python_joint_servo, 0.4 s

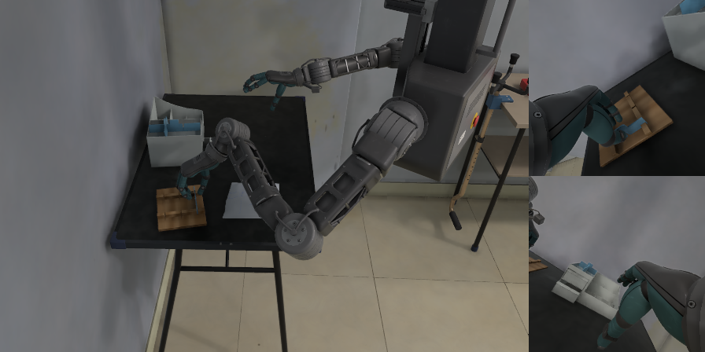R joints 67 42 -79 112 13 -30 65, 585 17 927, 46 44 -77, 61 48 63, 96, tips 15 -12 123, 21 106 124, 4 106 125, -13 107 122. L joints 15 52 -12 115 16 -99 63, 512 447 835, -1 11 -99, -68 -73 -7, 18, tips 15 -31 125, 21 -63 126, 5 -64 125, -13 -64 121. Torso joints 234. Base. Camera -271 1228 1737, 45 -65 -61, -82 -58 2
right.servo_j([1.169, 0.739, -1.385, 1.952, 0.230, -0.527, 1.133])
right.gripper.move(0.096)
right.move_thumb(0.015, -0.012, 0.123)
right.move_index(0.021, 0.106, 0.124)
right.move_middle(0.004, 0.106, 0.125)
right.move_ring(-0.013, 0.107, 0.122)
left.servo_j([0.270, 0.900, -0.212, 2.008, 0.286, -1.732, 1.102])
left.gripper.move(0.018)
left.move_thumb(0.015, -0.031, 0.125)
left.move_index(0.021, -0.063, 0.126)
left.move_middle(0.005, -0.064, 0.125)
left.move_ring(-0.013, -0.064, 0.121)
torso.move(0.234)
base.move(0.000, 0.000, 0.000)

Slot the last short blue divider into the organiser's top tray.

left.servo_j([0.271, 0.900, -0.212, 2.008, 0.287, -1.732, 1.102])
left.gripper.move(0.003)
left.move_thumb(0.015, -0.039, 0.125)
left.move_index(0.021, -0.054, 0.126)
left.move_middle(0.004, -0.056, 0.125)
left.move_ring(-0.013, -0.058, 0.121)
